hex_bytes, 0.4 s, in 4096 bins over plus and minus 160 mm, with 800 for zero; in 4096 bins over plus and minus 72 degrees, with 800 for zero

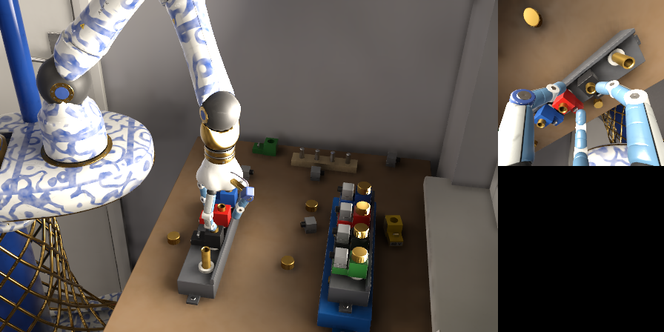R -63 826 993, -4 100 1, -99 -4 -15, 53, tips 0 -34 146, 30 17 146, -30 17 146. Base. Camera 1758, 0 58 82, 100 0 0

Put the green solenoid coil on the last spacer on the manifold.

5B16B97AD8068083F3A0A800800800800800800800800800800800800
